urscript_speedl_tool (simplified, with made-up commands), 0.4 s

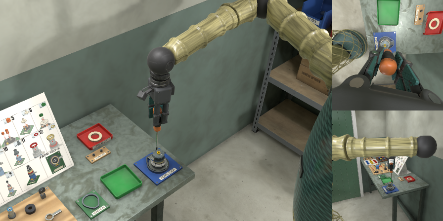R 10 950 1096, -1 100 1, -38 -1 92, 31. Camera 1201, 3 64 76, 100 -4 0

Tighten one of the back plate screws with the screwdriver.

speedl(in_tool([0.001, 0.003, 0.000, 0.04, 0.02, -1.90]), a=5)
rq_move(205)
